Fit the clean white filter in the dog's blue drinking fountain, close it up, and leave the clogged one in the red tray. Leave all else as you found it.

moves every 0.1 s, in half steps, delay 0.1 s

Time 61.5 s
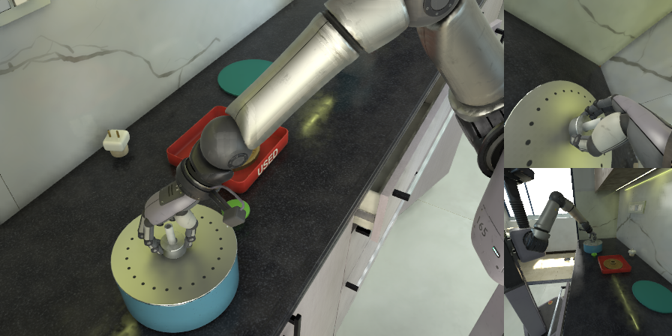C544 R465640359500600500401500485029t513518604i519558605m505560605r492536547e546553380

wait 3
R501500498
hold
hold
Rt502523493i499489497m499488495
R501498498t500508499i500496500m500496499
Rt500499500i500501500m500501500
Rt500498500i500502500m501502500
R500496500t500497500i499503500m500503500
R500490500t500497500i499504500m500504500
R502478501t500490500i500512500m500512500r500499504
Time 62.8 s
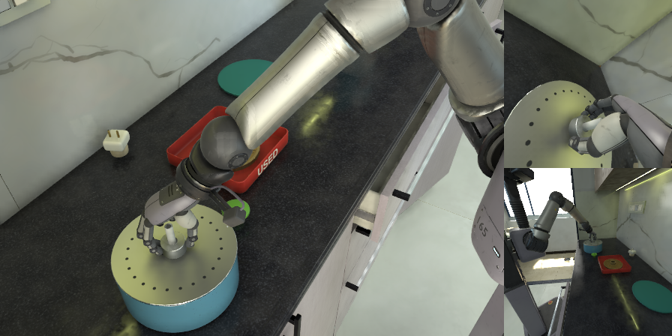C544 R465640359500600500401500485035t513514604i519561605m505562605r492536547e546553380

R505466504t500485500i500517500m500516500r500498505
R516454519500504500500i501514500r500498506
R530452541500506500500t500493500r500499504
R550460568500510500500r500500503
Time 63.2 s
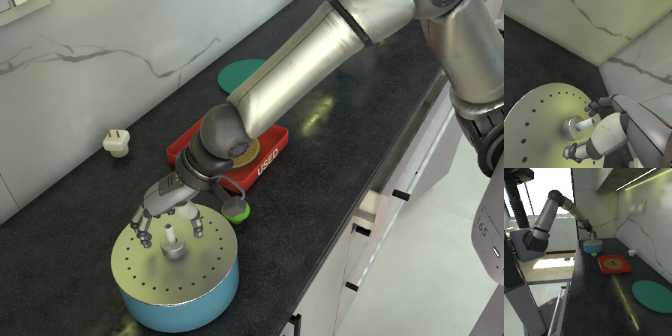C544 R465635360499600500401499486065t513500605i520578606m505578605r492534553e548551382

R564474591500514500500r500500502
R573496603500516500500
R574516607500518497500
R573542603500516497500
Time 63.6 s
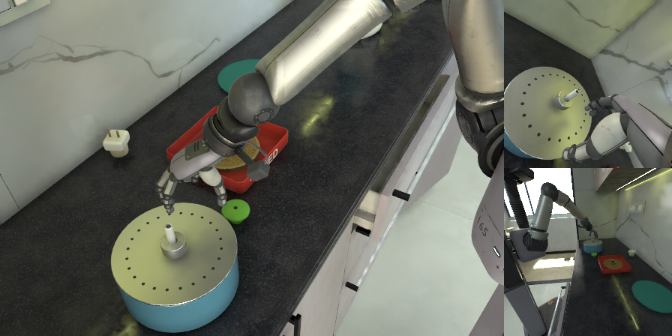C544 R475632374499600500400499493067t513499605i520579605m505579605r492534555e557545387

R565562594501514498500
R553586576500512500500
R542598556
R527592533500506500500
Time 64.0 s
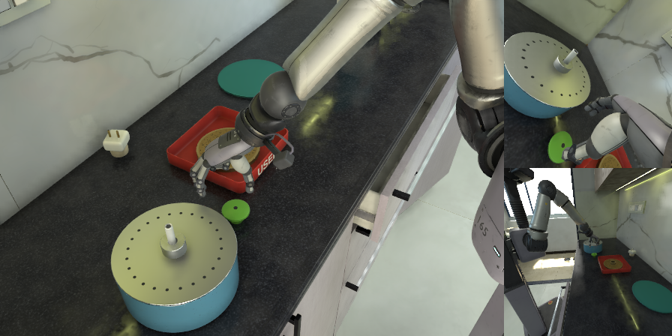C544 R485642388500600499400500501067t513499605i520579605m505579605r492534555e560544391

R514574517
R506546505
hold
hold
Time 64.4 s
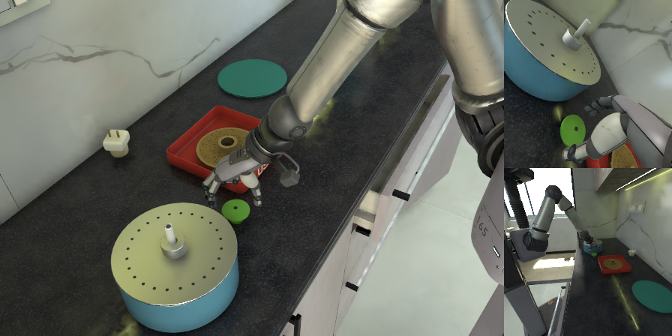C544 R487653392500600499400500503067t513499605i520579605m505579605r492534555e552548389

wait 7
R498498499
hold
hold
R501498498
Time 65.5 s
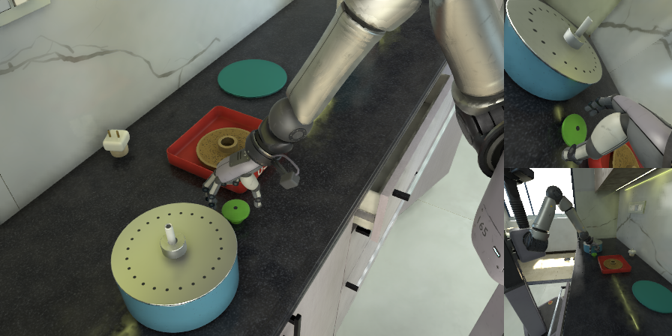C544 R487654392500600499400500503067t513499605i520579605m505579605r492534555e551548389

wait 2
R500514497t500505500i500496500m500495500
R498530499
R497544497i500496500m500495500e463526476
R498546499t500504500i500496500m500495500e464528475
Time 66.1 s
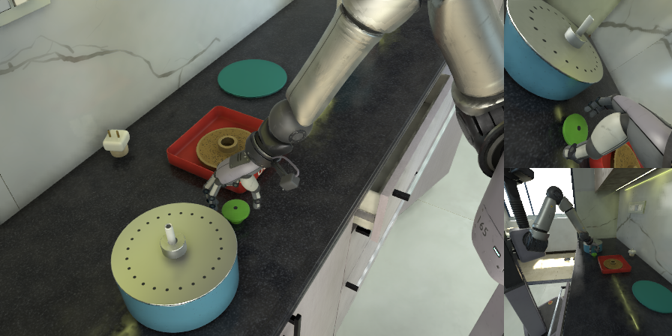C544 R487655391500600499400500503061t513502605i520576605m505575605r492534555e550549388

R500534497t500504500i500496500m500495500e473522480
Rt500504500i500496500m500495500e485514490
Rt500504500i500495500m500495500
Rt500504500m500495500
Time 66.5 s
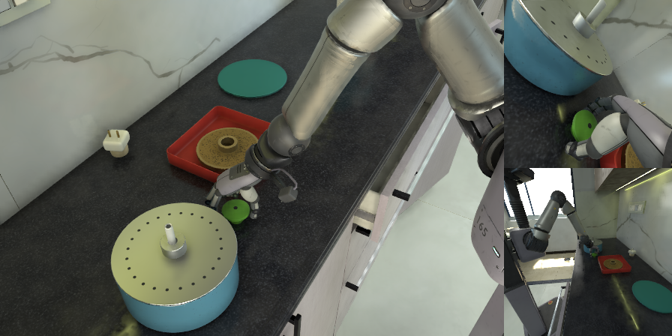C544 R486661391500600499400500503051t513507605i520571605m505570605r492534555e545553385

Rt500504500i500495500m500495500
Rt500504500i500495500m500495500
Rt500504500i500495500m500495500
Rt500504500i500495500m500495500
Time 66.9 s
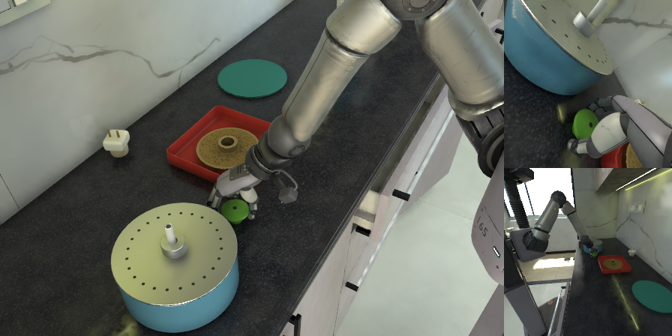C544 R486662391500600499400500503041t513511605i520566606m505564605r492534555e545553385

Rt500501500i500497500m500495500
Rt500499500i500500499m500495500
Rm500495500
Rt500502500i500499500m500499500
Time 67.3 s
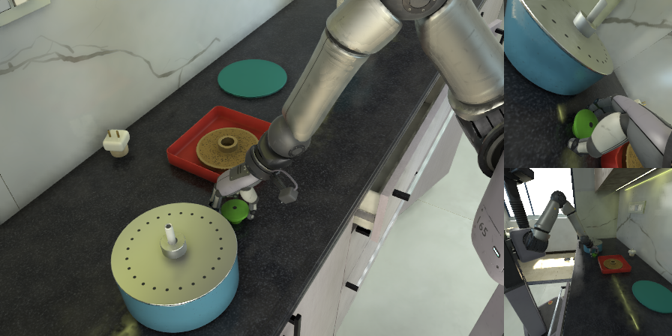C544 R486662391500600499400500503036t513511605i520563605m505558605r492534555e545553385

Rt500510499i499495500m500498499r500500499
Rt501517497i499492499m500495497r500500498
Rt501516497m500494497
Rt501515498i499492499m500493498r500500498
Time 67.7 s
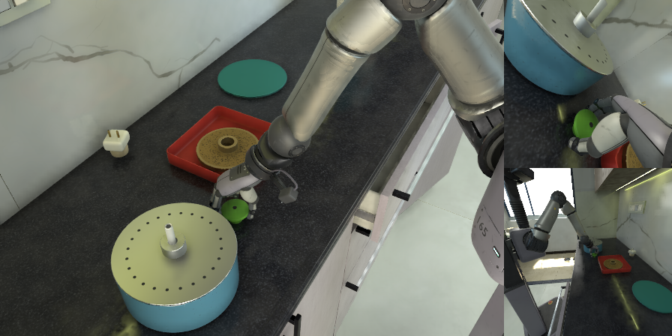C544 R486662391500600499400500503032t513514604i520561605m505557605r492534554e545553385

Ri499492499r500500498
Rr500500498
R501496498r500500498
R501488498
R501474498r500500498
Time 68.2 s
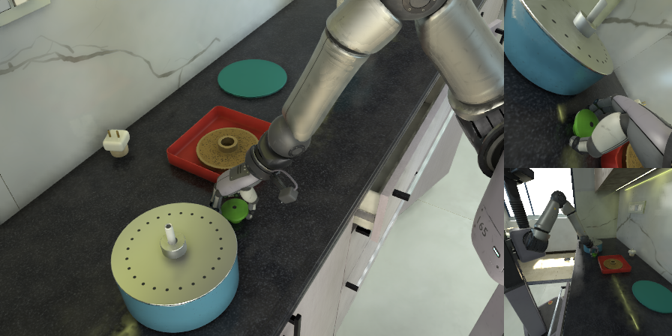C544 R486661391500600499400500503031t513515604i520561605m505556605r492534551e545553385

R498446496
R495418490
R487392478500496500500r500501498
R479378466500494500500
